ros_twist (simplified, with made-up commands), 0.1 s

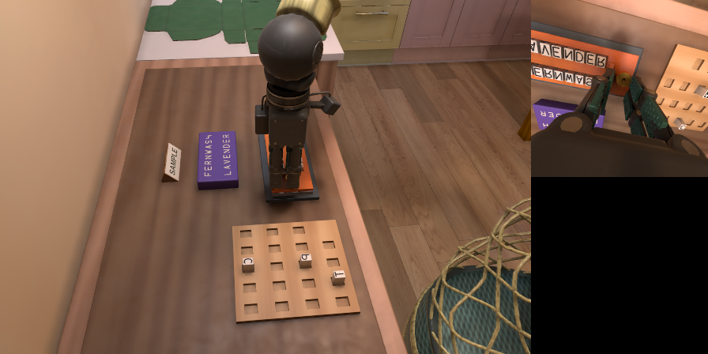R 679 86 60, 0 0 -100, -18 98 0, 27. Camera 630 606 555, 11 -71 -70, -99 -16 1

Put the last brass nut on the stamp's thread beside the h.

twist: {linear: {x: 0.001, y: 0.006, z: -0.001}, angular: {x: 0.01, y: 0.00, z: 0.30}}
gripper: {position: 0.036}
